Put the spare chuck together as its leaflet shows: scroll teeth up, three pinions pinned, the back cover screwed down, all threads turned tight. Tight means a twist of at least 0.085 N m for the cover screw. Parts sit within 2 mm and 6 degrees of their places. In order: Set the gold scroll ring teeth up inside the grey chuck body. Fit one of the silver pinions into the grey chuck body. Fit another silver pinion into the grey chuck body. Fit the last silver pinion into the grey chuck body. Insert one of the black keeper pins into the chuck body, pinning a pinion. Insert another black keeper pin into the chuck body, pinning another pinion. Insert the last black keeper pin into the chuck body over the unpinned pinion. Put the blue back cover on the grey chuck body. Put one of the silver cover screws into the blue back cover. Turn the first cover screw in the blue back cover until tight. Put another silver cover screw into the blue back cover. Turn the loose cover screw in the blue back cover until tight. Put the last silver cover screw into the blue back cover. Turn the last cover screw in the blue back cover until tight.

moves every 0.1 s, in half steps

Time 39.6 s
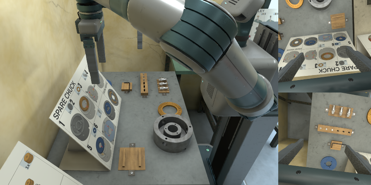C536 R498602506500600500501500400128e541550578 L464580393500600500501500400128e523528333

R502498498 L502498498
B496501503
B486503513
L506498497 B472506525
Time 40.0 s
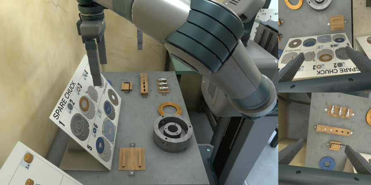C536 R499603503501600500503499400128e541550577 L467581389501600499503499400128e526528331

B458509537
R513492494 B448511545
B441512551
B438512554
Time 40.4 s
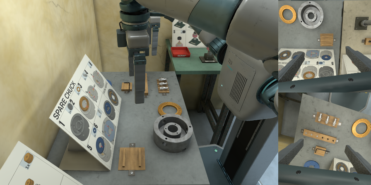C536 R515601483500600500516500401128e545549564 L500580366500600500517500401128e561528318

B440512553
B445511549
B454509541
B465507532
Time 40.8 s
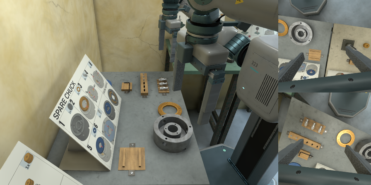C536 R532601467500600500529500404128e551550549 L532580348500600500530500404128e601528308

B479505520
hold
hold
hold
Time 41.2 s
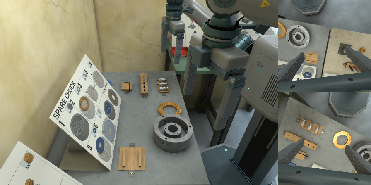C536 R533602464500600500532500405128e552550545 L536580346500600500532500405128e611528307

hold
hold
hold
hold
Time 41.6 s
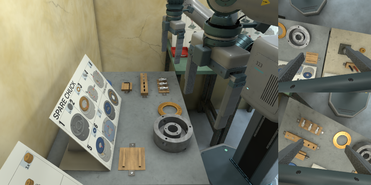C536 R534602464500600500532500405128e552550546 L537580346500600500532500405128e611528307

hold
hold
hold
hold
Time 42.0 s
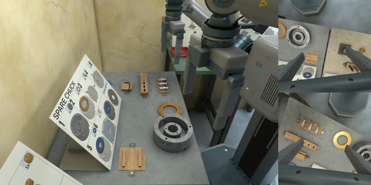C536 R534602464500600500532500405128e552550546 L537580346500600500532500405128e611528307

R505508491500510500493 L513486494
R503522479500522500476 L523474489
R501544462500540500500 L534460483
R502560447500558500480 L541450478
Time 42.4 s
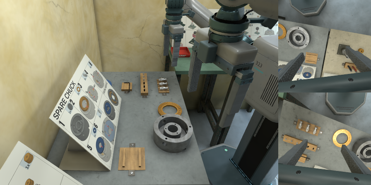C536 R534606461500600500518500402091e551549544 L540576345500600500532500405128e613527306

R502576433500572500500e468486446 L545444475
R504586427500580502481e464482434 L547440475
R503590423500584502500e461482427 L549440477
R503592421498586502480e458488421 L549440477
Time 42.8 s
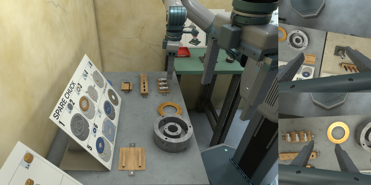C536 R534620449500600501475501403051e546547534 L547567341500600500532500405128e619525304

R503592421498588500500e455492415 L544446480
R503592423498586500490e455496412 L536454483
R502600433498574500500e455508415 L525470488
R502606447498560500500e457520427
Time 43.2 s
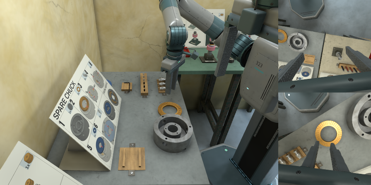C536 R534636437500600501435501424034e539545520 L552560338500600500532500405128e624523304

R501596467498538500500
R502576486 L504498501
R501546496
hold
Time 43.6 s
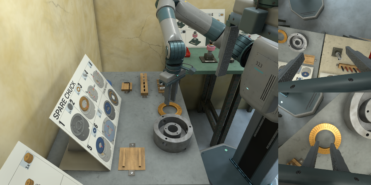C536 R534648434500600500426500433034e534550514 L553560338500600500532500405128e625522304

hold
hold
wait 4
R504496501 L504496501
hold
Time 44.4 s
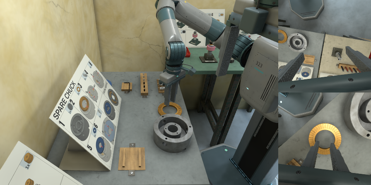C536 R534648434500600500426500433034e534550514 L553560338500600500532500405128e625522304

hold
hold
hold
R504512497
R505526495
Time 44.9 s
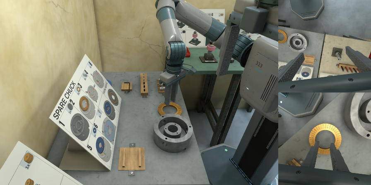C536 R534648434500600500426500433034e534550514 L553560338500600500532500405128e625522304

R507542493
R507552493
R505552495e482524476
R504546497
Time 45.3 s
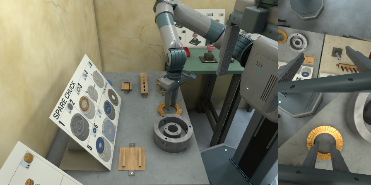C536 R535656433500600500426500432034e531554511 L553560338500600500532500405128e625522304

R502528500
R502514500
hold
R502500502500500502527
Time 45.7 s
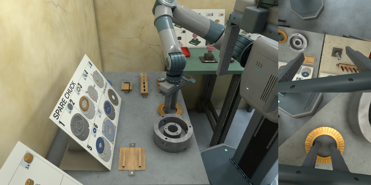C536 R535660433500600500426500433034e530555509 L553560338500600500532500405128e625522304

hold
R502496502
R502496502500500500500
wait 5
R502480500
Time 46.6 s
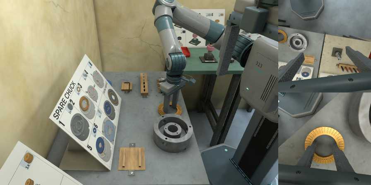C536 R535660433500600500426500432049e530555509 L553560338500600500532500405128e625522304

R502460500
R500424500
R501396496500504500500e528450514 L504498501
R499388478500518500500e530440496
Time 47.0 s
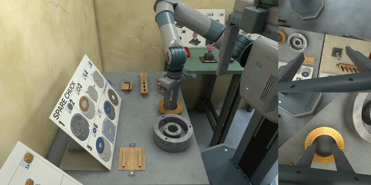C536 R535651433500600500426500433049e532551512 L553560338500600500532500405128e625522304

R498396456500536500500e524438468
R494428428500556500500e512446432
R489456411500572502500
R487480399500582502500
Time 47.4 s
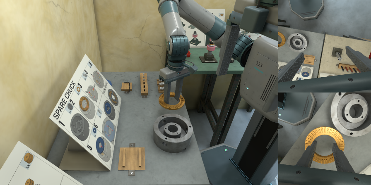C536 R534638424500600500411500454049e536542504 L553560338500600500532500405128e625522304

R489490395500586502500
R489494393498586500500e503476380
R489496395498586500500e509478381
R487498399498582500500
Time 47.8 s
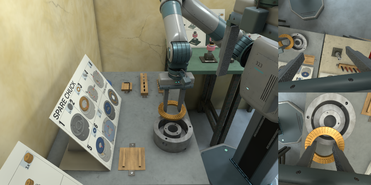C536 R532638407500600500400500500049e536537485 L553560338500600500532500405128e625522304

R489498409498576502500
R492504428500558502500
R495508450500540502500
R498508474500522500500
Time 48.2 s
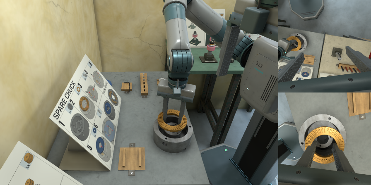C536 R531639393500600501407500536049e538536470 L553560338500600500532500405128e625522304

hold
R500498500498504500500
hold
hold
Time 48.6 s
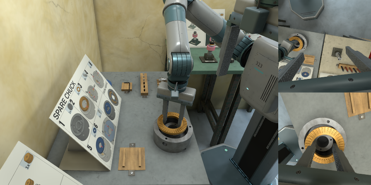C536 R530640392500600500409500541049e538536469 L553560338500600500532500405128e625522304

R502494502
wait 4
R508502497
R511512492
R511518492
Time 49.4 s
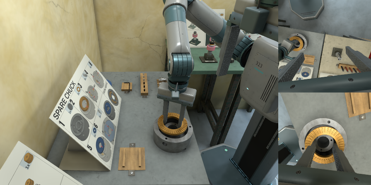C536 R531641391500600500408500540049e538537468 L553560338500600500532500405128e625522304

R508518497
R504510499
hold
hold
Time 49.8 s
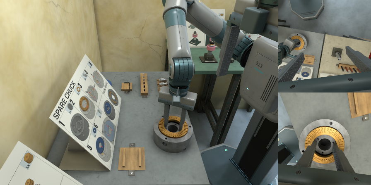C536 R532644390500600500409500540049e538538466 L553560338500600500532500405128e625522304

hold
hold
R502498502
R502502502
R503506504
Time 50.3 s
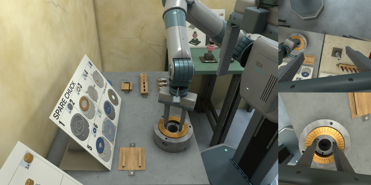C536 R532645390500600500409500540049e537538466 L553560338500600500532500405128e625522304

R501506504
hold
hold
R502496502
hold
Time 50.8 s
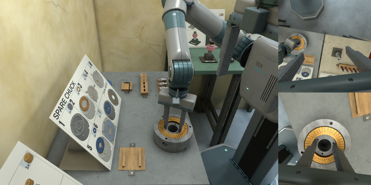C536 R532646391500600500409500540049e537539466 L553560338500600500532500405128e625522304

hold
R502494502500500500490
R502494502500500500490
R502494502500500500490
R503498504500500500497
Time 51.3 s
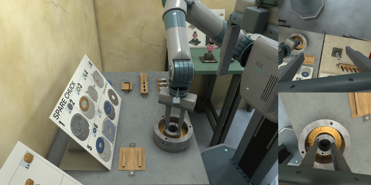C536 R532646390500600500409500540039e537539466 L553560338500600500532500405128e625522304

hold
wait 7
R501498504
hold
hold
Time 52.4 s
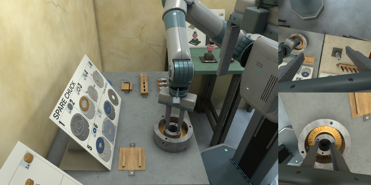C536 R532646391500600500409500540036e537539466 L553560338500600500532500405128e625522304

hold
R502496502
R502482502
R501468508500502502500
R502456530500510502500
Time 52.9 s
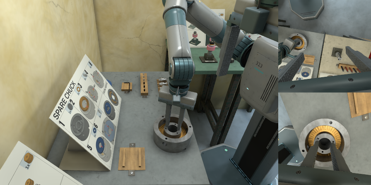C536 R532643391500600500409500541036e538538467 L553560338500600500532500405128e625522304

R506456558500522500500e520462554
R509470592500536500500
R511488618500546500500e513474603
R513500633500550500500e502496625
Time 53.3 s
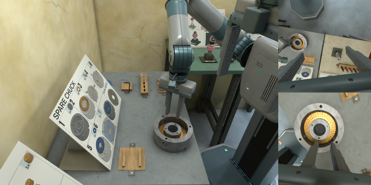C536 R533639405499600500418499558036e541531478 L553560338500600500532500405128e625522304

R512506640500552500500e488524643
R512506642500554498500e486542654
R512508642500554500500e488556657
R514508639500554500500e501560658
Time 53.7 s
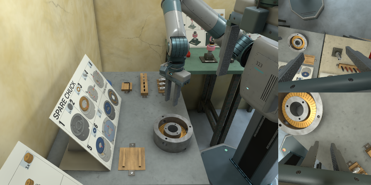C536 R534640428500600499439500579036e539536502 L553560338500600500532500405128e625522304

R514508639502554500497e508570656
R514508639502556500500e522568652
R514508639502556500500e530576653
R512508640502554500500e542576652
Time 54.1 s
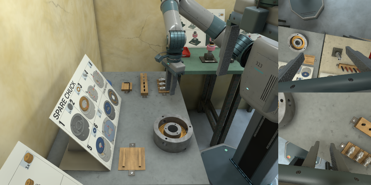C536 R535641447499600499462500593033e542547528 L553560338500600500532500405128e625523304

R514508637502554500500e550588648
R513512632502550500500e558584635
R513518617502546500500e555590617
R509528588502534500500e541578585
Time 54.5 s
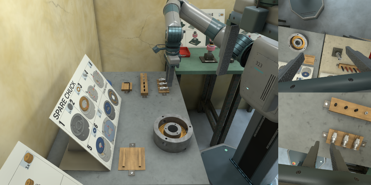C536 R537644471499600499493501600033e551561551 L553560338500600500532500405128e625522304

R506534554502522500500e519562548
R504528526
hold
hold
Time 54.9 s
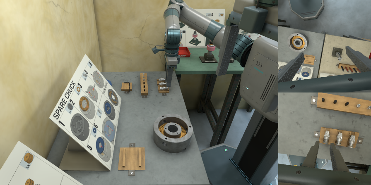C536 R537648475500600500500500600033e553569558 L553560338500600500532500405128e625522304

R502498500500500500500
hold
hold
R496516503
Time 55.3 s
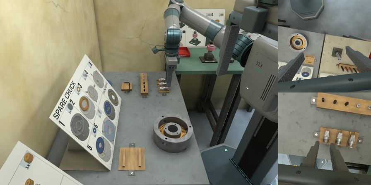C536 R537648476500600500500500600033e553569558 L553560338500600500532500405128e625522304

R493534507500498500500
R495550507
R497552505
R500538502
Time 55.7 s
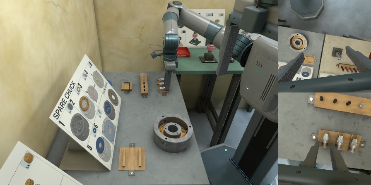C536 R536656477500600500499500600033e552572558 L553560338500600500532500405128e625522304

hold
hold
hold
hold
R502498500500500500467
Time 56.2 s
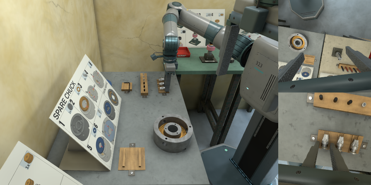C536 R536657477500600500499500600033e552574558 L553560338500600500532500405128e625522304

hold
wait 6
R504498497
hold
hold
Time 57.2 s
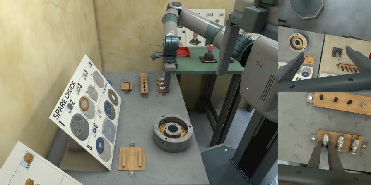C536 R536657477500600500499500600019e552573558 L553560338500600500532500405128e625522304

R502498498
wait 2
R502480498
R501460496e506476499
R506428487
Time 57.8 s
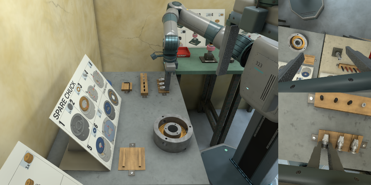C536 R536655476500600500499500600019e552573558 L553560338500600500532500405128e625522304

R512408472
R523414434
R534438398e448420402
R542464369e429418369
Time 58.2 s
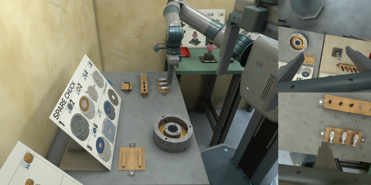C536 R538643468499600500499500600000e549563551 L553560339500600500532500405128e625522304

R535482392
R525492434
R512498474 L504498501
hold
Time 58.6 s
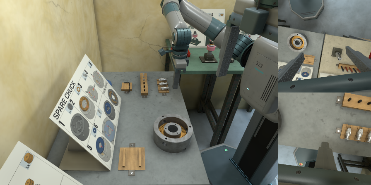C536 R543640454500600501499499600000e543555537 L553560338500600500532500405128e625522304

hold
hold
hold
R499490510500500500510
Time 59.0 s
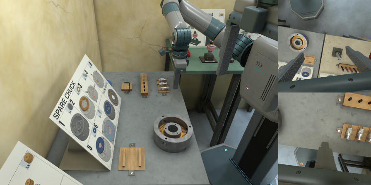C536 R543641454500600500499500600000e543555537 L553560338500600500532500405128e625522304

R496486525500500500518
R488492556
R480506586500500500513
R475522605
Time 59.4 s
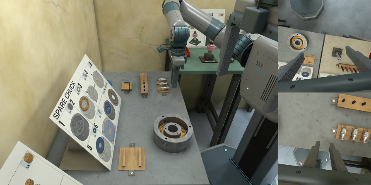C536 R541640461500600500499500600031e546558545 L553560338500600500532500405128e625522304

R475534605e554566593
R481542580
R489540550
R497530523
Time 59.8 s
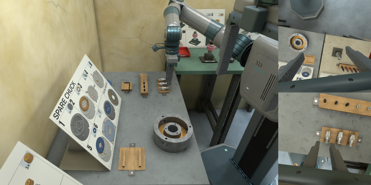C536 R537646475500600499499501600031e554568558 L553560339500600500532500405128e625522304

R501516508502502502503
hold
L504498499
R502498500500500500500
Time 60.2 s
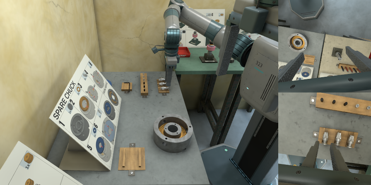C536 R537648476500600500499500600034e554569559 L553560338500600500532500405128e625522304

hold
hold
hold
R502516498
R504534499
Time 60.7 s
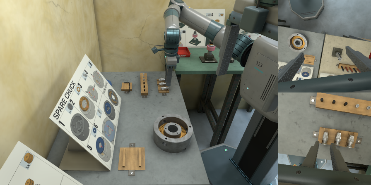C536 R537649476500600500499500600034e554570559 L553560338500600500532500405128e625522304

R504550499
R502550500
R502538500
hold
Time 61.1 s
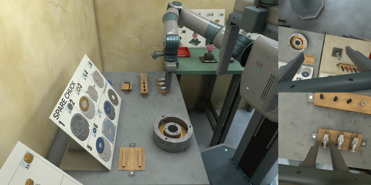C536 R537656476500600500499500600034e552573558 L553560338500600500532500405128e625522304

hold
hold
hold
R502498500500500500466
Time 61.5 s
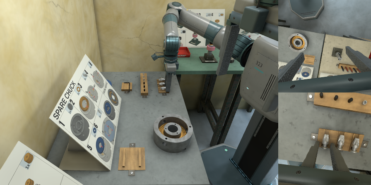C536 R537657476500600500499500600034e552574558 L553560338500600500532500405128e625522304

hold
hold
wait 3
R504480499e504486499
R504460497
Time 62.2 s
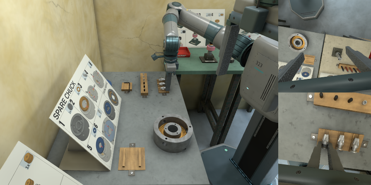C536 R537657476500600500499500600019e552573558 L553560338500600500532500405128e625522304

R506428487
R510408470
R521414432e471428441
R532436396e448416402
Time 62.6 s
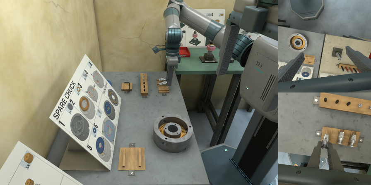C536 R538645473500600500499500600019e552566556 L553560339500600500532500405128e625522304

R541462367e428414367
R547480350e423422345
R550488345e427432333
R550492343e436440325
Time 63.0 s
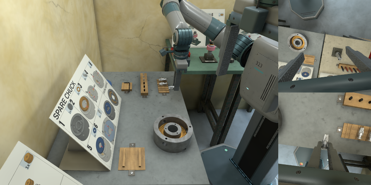C536 R545640451500600501499499600019e541552532 L553560338500600500532500405128e625522304

R550494343e448450322
R550494343e460458320
R550494341e470466320
R550494343e483474323
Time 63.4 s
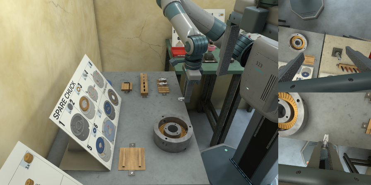C536 R553639426500600501499499600019e534544503 L553560338500600500532500405128e625522304

R550494343e493482325
R548494346e502488332
R544496360
R537504379
